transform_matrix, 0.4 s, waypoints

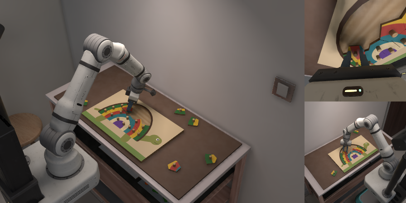R 538 125 849, -22 27 -94, -77 -63 0, 26. Base. Camera -346 -1012 2068, 52 57 -64, 72 -70 -3
matrix: 0.591 -0.775 -0.224 0.538 -0.725 -0.632 0.274 0.125 -0.354 0.000 -0.935 0.849; gripper: 0.026
base: 0.000 0.000 0.000

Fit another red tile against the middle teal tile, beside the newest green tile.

matrix: 0.591 -0.775 -0.224 0.537 -0.725 -0.632 0.274 0.127 -0.354 0.000 -0.935 0.847; gripper: 0.000
